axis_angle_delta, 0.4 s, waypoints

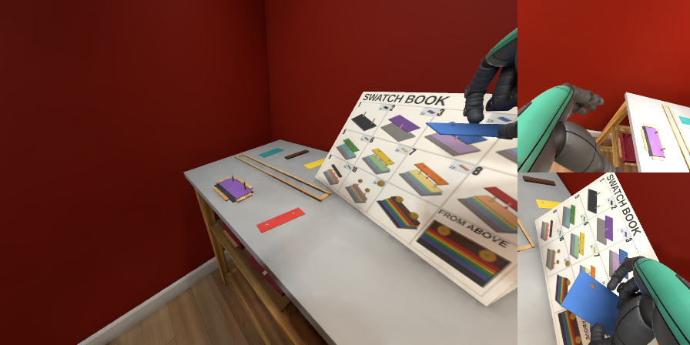R 524 -195 240, 1 -1 -100, 98 -22 1, 31, tips 16 15 108, 16 78 109, 6 45 63, -10 42 56, -22 41 51. L 340 349 333, 72 -40 -57, -43 -90 9, 96, tips 15 12 123, 21 -106 124, 4 -106 125, -13 -107 122, -28 -104 102. Base. Head 14 6. Camera 265 21 318, 86 23 -46, 22 -97 -9

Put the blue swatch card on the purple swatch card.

right position: -3.2 5.9 -12.2; rotation: 0.00 0.02 -1.00 26.1; gripper: 1.6; thumb: 0.1 0.7 -0.1; index: 0.1 -0.7 -0.1; middle: 0.0 0.0 0.0; ring: 0.0 0.0 0.0; little: 0.0 0.0 0.0
left position: 0.0 0.0 0.0
